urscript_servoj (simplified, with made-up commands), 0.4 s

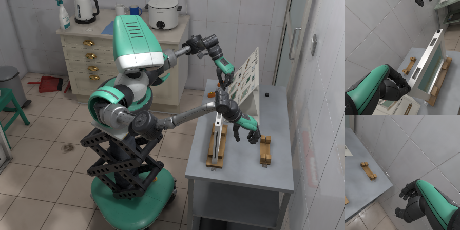R joints 116 23 -58 42 -99 87 163, 699 -183 1118, 0 0 -100, 80 60 0, 30, tips 15 25 125, 21 69 125, 4 69 126, -13 70 121, -27 72 109. L joints 111 69 -62 122 87 -89 39, 471 212 1065, 0 -1 -100, -97 25 -1, 0, tips 15 -40 125, 23 -50 125, 6 -51 125, -10 -40 66, -22 -39 60. Torso joints 161. Base. Camera 935 -1239 2049, -36 70 -61, 89 45 -1
right: servoj([2.0248, 0.3952, -1.0194, 0.7300, -1.7227, 1.5213, 2.8470])
right: rq_move(176)
right: set_thumb([0.015, 0.025, 0.125])
right: set_index([0.021, 0.069, 0.125])
right: set_middle([0.004, 0.069, 0.126])
right: set_ring([-0.013, 0.070, 0.121])
right: set_little([-0.027, 0.072, 0.109])
left: servoj([1.9354, 1.2106, -1.0903, 2.1300, 1.5257, -1.5446, 0.6771])
left: rq_move(255)
left: set_thumb([0.015, -0.040, 0.125])
left: set_index([0.023, -0.050, 0.125])
left: set_middle([0.006, -0.051, 0.125])
left: set_ring([-0.010, -0.040, 0.066])
left: set_little([-0.022, -0.039, 0.060])
set_torso([0.161])
set_base([0.000, 0.000, 0.0000])

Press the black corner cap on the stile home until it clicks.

right: servoj([2.0296, 0.3861, -1.0210, 0.7156, -1.7242, 1.5208, 2.8423])
right: rq_move(177)
right: set_index([0.021, 0.069, 0.126])
right: set_ring([-0.013, 0.069, 0.121])
left: servoj([1.9057, 1.2323, -1.1027, 2.1551, 1.5101, -1.5168, 0.6801])
left: set_thumb([0.015, -0.044, 0.122])
left: set_index([0.023, -0.048, 0.124])
left: set_middle([0.006, -0.048, 0.124])
left: set_ring([-0.010, -0.040, 0.063])
left: set_little([-0.021, -0.039, 0.057])
set_base([0.000, 0.000, 0.0001])
